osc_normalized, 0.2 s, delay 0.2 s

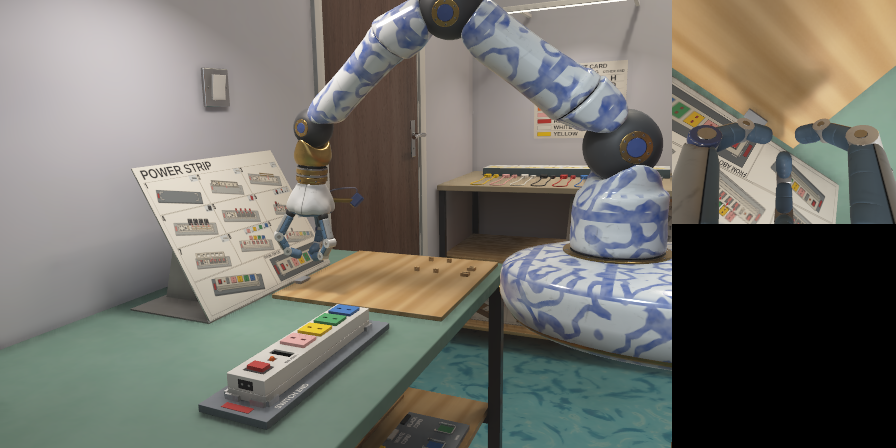R 597 63 72, 10 -1 -99, -15 99 -2, 28, tips 0 -22 132, 19 11 133, -19 11 133. Base. Camera 10 1021 348, 47 -86 -19, -88 -47 -4

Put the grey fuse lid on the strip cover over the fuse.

[0.074, -0.083, -0.089, 0.000, -0.007, 0.005, 0.61, 0.000, 0.000, 0.000, 0.000, 0.000, 0.000, 0.000, 0.000, 0.000, 0.000, 0.000, 0.000]
